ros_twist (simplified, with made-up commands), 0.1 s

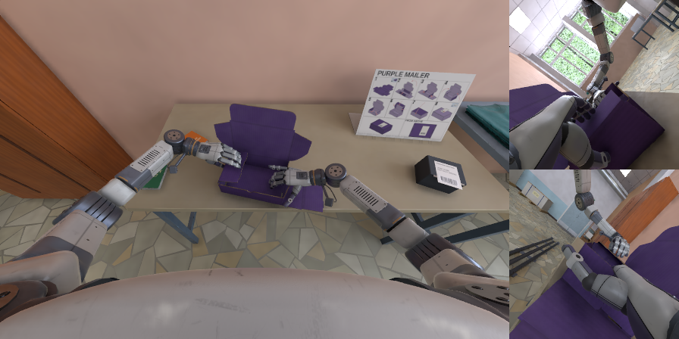R 472 -104 778, 10 49 -86, 8 86 50, 8, tips 108 60 59, 20 81 125, 2 84 126, -13 77 121, -38 129 77. L 532 98 857, 6 -63 -78, 34 74 -57, 72, tips 15 -5 124, 21 -94 125, 4 -89 125, -13 -90 122, -28 -91 109. Base. Head 0 54. Camera 119 0 1402, 59 0 -81, 0 -100 0

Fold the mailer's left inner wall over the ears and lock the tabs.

right_twist: {linear: {x: 0.000, y: 0.000, z: 0.000}, angular: {x: 0.00, y: 0.00, z: 0.00}}
right_gripper: {position: 0.000}
right_thumb: {thumb_x: 0.000, thumb_y: 0.000, thumb_z: 0.000}
right_index: {index_x: 0.000, index_y: 0.000, index_z: 0.000}
right_middle: {middle_x: 0.000, middle_y: 0.000, middle_z: 0.000}
right_ring: {ring_x: 0.000, ring_y: 0.000, ring_z: 0.000}
right_little: {little_x: 0.000, little_y: 0.000, little_z: 0.000}
left_twist: {linear: {x: 0.000, y: 0.000, z: 0.000}, angular: {x: 0.00, y: 0.00, z: 0.00}}
left_gripper: {position: 0.070}
left_thumb: {thumb_x: 0.000, thumb_y: 0.000, thumb_z: 0.000}
left_index: {index_x: 0.000, index_y: 0.000, index_z: 0.000}
left_middle: {middle_x: 0.000, middle_y: 0.000, middle_z: 0.000}
left_ring: {ring_x: 0.000, ring_y: 0.000, ring_z: 0.000}
left_little: {little_x: 0.000, little_y: 0.000, little_z: 0.000}
cmd_vel: {linear: {x: 0.000, y: 0.000}, angular: {z: 0.00}}
head: {pan: 0.00, tilt: 0.00}
